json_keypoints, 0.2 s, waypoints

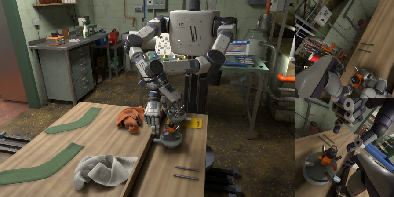R 668 68 72, 14 11 -98, 91 37 17, 52, tips 15 13 125, 23 80 125, 7 81 125, -10 40 66, -22 40 59. L 652 138 172, -11 2 -99, -23 -97 0, 26, tips 15 -19 124, 15 -75 125, 6 -43 74, -10 -40 66, -21 -39 60. Base. Camera 1494 517 662, -78 -47 -41, -51 86 -2
{"right": {"points": [650.8, 54.6, 190.0, 635.0, 55.1, 65.7, 700.7, 81.5, 78.3], "thumb": [15.2, 13.2, 124.5], "index": [23.5, 79.8, 125.5], "middle": [6.7, 80.5, 125.1], "ring": [-10.1, 40.3, 66.1], "little": [-21.7, 39.5, 59.3]}, "left": {"points": [665.0, 135.8, 291.6, 646.7, 116.2, 172.4, 657.1, 160.7, 172.3], "thumb": [15.3, -18.7, 124.2], "index": [14.9, -75.1, 125.4], "middle": [6.3, -43.4, 73.9], "ring": [-9.7, -40.2, 66.0], "little": [-21.4, -38.9, 59.7]}, "base": [0.0, 0.0, 0.000]}

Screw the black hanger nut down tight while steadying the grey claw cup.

{"right": {"points": [654.4, 55.8, 176.5, 643.2, 58.0, 53.1, 699.8, 80.7, 63.9], "thumb": [15.2, 19.2, 124.5], "index": [23.5, 74.8, 125.5], "middle": [6.7, 75.5, 125.1], "ring": [-10.1, 40.3, 66.3], "little": [-21.5, 39.3, 58.8]}, "left": {"points": [665.1, 136.0, 291.4, 646.8, 116.6, 172.2, 657.2, 160.8, 172.0], "thumb": [15.2, -18.8, 124.2], "index": [14.9, -75.0, 125.5], "middle": [6.3, -43.5, 73.6], "ring": [-9.7, -40.1, 66.0], "little": [-21.2, -39.0, 59.8]}, "base": [-0.1, 0.0, 0.000]}
